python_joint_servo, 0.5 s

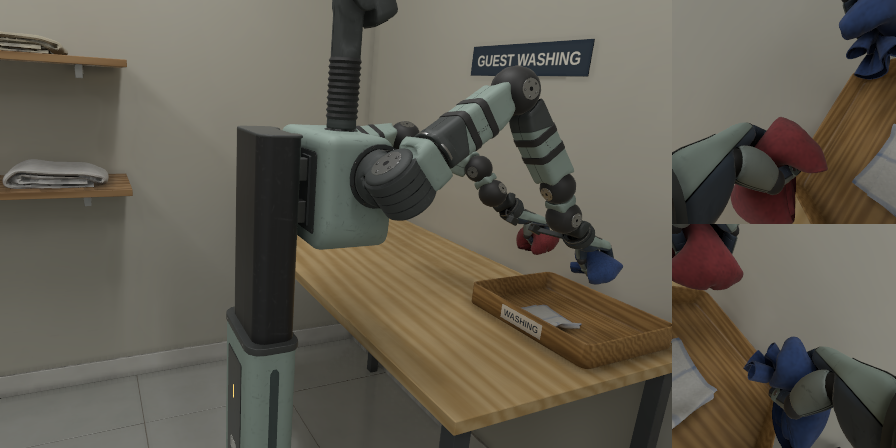R joints 131 -3 -6 104 -7 26 0, 615 -213 172, 27 0 -96, 96 2 27, 5, tips 14 34 102, 19 52 105, 3 52 105, -11 51 102. L joints 99 11 70 79 38 31 -44, 650 -20 173, 29 -7 -95, -92 25 -30, 6, tips 15 -33 102, 19 -53 106, 2 -49 105, -11 -46 103. Torso joints 760. Base. Camera -408 -963 548, 42 87 -26, 91 -42 6
right.servo_j([2.289, -0.049, -0.113, 1.816, -0.129, 0.445, -0.001])
right.gripper.move(0.005)
right.move_thumb(0.014, 0.034, 0.102)
right.move_index(0.019, 0.052, 0.105)
right.move_middle(0.003, 0.052, 0.105)
right.move_ring(-0.011, 0.051, 0.102)
left.servo_j([1.726, 0.199, 1.214, 1.380, 0.666, 0.546, -0.764])
left.gripper.move(0.006)
left.move_thumb(0.015, -0.033, 0.102)
left.move_index(0.019, -0.053, 0.106)
left.move_middle(0.002, -0.049, 0.105)
left.move_ring(-0.011, -0.046, 0.103)
torso.move(0.760)
base.move(0.000, 0.000, 0.000)

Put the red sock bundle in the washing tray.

right.servo_j([2.290, -0.050, -0.113, 1.817, -0.127, 0.446, 0.000])
right.gripper.move(0.000)
right.move_thumb(0.018, 0.064, 0.083)
right.move_index(0.016, 0.030, 0.095)
right.move_middle(0.004, 0.040, 0.099)
right.move_ring(-0.010, 0.046, 0.100)
left.servo_j([1.727, 0.200, 1.214, 1.383, 0.665, 0.547, -0.764])
left.gripper.move(0.000)
left.move_thumb(0.018, -0.065, 0.082)
left.move_index(0.016, -0.027, 0.094)
left.move_middle(0.004, -0.037, 0.099)
left.move_ring(-0.011, -0.044, 0.102)
base.move(0.006, -0.020, -0.002)
